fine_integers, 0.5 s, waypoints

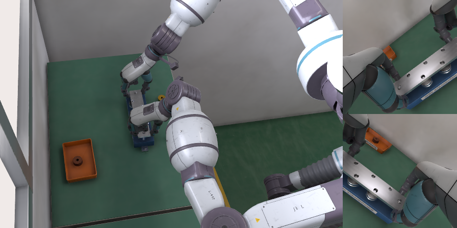R 710 -378 64, 1 0 -100, 98 17 1, 23, tips 22 27 153, 23 86 155, 9 55 79. L 701 -191 65, 1 0 -100, -100 8 -1, 23, tips 22 -28 153, 22 -87 155, 9 -56 79. Camera 805 627 1265, -14 -59 -80, -99 16 6
71033,-37787,6450,20162,23998,136,2301,2215,2728,15303,2271,8629,15474,869,5509,7944,70072,-19147,6507,-21275,22972,-123,2287,2160,-2829,15285,2222,-8730,15459,872,-5583,7891

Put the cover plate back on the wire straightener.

71039,-37792,5935,20133,24021,150,2587,2214,2481,15316,2239,8866,15489,869,5511,7935,70078,-19155,6001,-21264,22990,-121,2583,2148,-2578,15322,2200,-8981,15496,875,-5507,7951
